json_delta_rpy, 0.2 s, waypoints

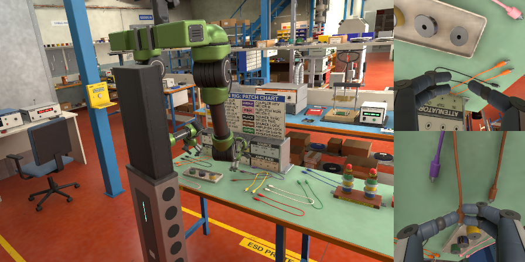R 475 79 42, -19 21 -96, -73 -69 -1, 4, tips 0 -9 126, 12 12 130, -12 12 131. L 373 321 110, 25 12 -96, -43 91 0, 26, tips 0 22 129, 12 -21 131, -12 -21 131. Base. Camera -623 -970 838, 59 74 -33, 76 -65 -9

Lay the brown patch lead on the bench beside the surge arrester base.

{"right": {"position": {"x": -15.9, "y": 20.9, "z": 47.8}, "rotation": {"roll": 3.3, "pitch": 0.5, "yaw": 4.0}, "grip": 0.00, "thumb": {"thumb_x": 0.0, "thumb_y": 12.8, "thumb_z": -8.5}, "index": {"index_x": 0.0, "index_y": -11.7, "index_z": -6.4}, "middle": {"middle_x": 0.0, "middle_y": -14.9, "middle_z": -9.1}}, "left": {"position": {"x": -0.9, "y": -0.1, "z": -0.7}, "rotation": {"roll": -0.1, "pitch": 0.0, "yaw": 0.4}, "thumb": {"thumb_x": 0.0, "thumb_y": -0.6, "thumb_z": 0.1}, "index": {"index_x": 0.0, "index_y": -0.1, "index_z": 0.1}, "middle": {"middle_x": 0.0, "middle_y": -0.1, "middle_z": 0.1}}, "base": {"forward": -0.1, "left": 0.2, "turn_left": 0.0}}
